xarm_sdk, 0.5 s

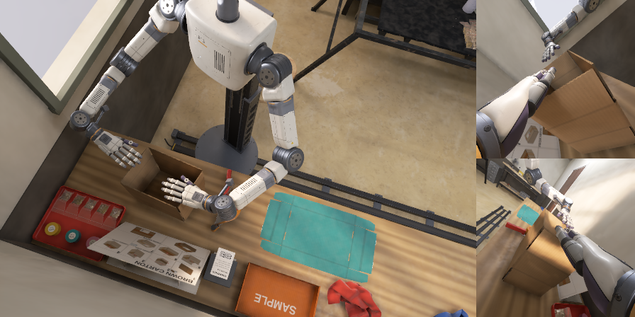R 558 -114 1046, -4 42 -90, -9 90 43, 30, tips 56 104 74, 27 143 97, 4 153 102, -18 145 98, -40 123 85. L 528 190 1037, 10 -41 -90, -23 88 -43, 29, tips 55 -104 75, 26 -143 97, 5 -153 102, -18 -145 97, -40 -123 85. Base. Camera 705 499 2241, -33 -19 -92, -62 79 6
right.set_servo_cartesian([558.3, -114.5, 1045.7, 154.8, 0.0, -174.2])
right.set_gripper_position(262)
right.move_thumb(55.6, 103.8, 74.1)
right.move_index(26.7, 143.4, 96.9)
right.move_middle(4.5, 153.2, 101.9)
right.move_ring(-17.6, 145.2, 97.6)
right.move_little(-40.1, 122.7, 85.4)
left.set_servo_cartesian([528.1, 189.6, 1037.1, -154.8, -0.2, -165.4])
left.set_gripper_position(260)
left.move_thumb(55.2, -103.8, 74.8)
left.move_index(26.4, -143.3, 97.2)
left.move_middle(4.7, -153.0, 102.3)
left.move_ring(-17.7, -145.1, 97.3)
left.move_little(-40.3, -123.4, 84.8)
base.move(0.0, 0.0, 0.0)

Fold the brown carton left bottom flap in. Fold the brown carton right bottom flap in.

right.set_servo_cartesian([564.3, -109.1, 1033.9, 154.9, 0.2, -176.5])
right.set_gripper_position(260)
right.move_thumb(55.6, 103.7, 74.2)
right.move_index(26.7, 143.4, 97.0)
right.move_middle(4.5, 152.5, 102.4)
right.move_ring(-17.5, 145.1, 97.6)
left.set_servo_cartesian([526.1, 189.5, 1025.9, -154.8, -0.1, -167.7])
left.set_gripper_position(256)
left.move_thumb(55.3, -104.3, 75.1)
left.move_middle(4.7, -153.2, 102.2)
left.move_ring(-17.5, -144.6, 97.8)
left.move_little(-40.6, -124.7, 83.8)
base.move(0.0, -0.1, 0.0)
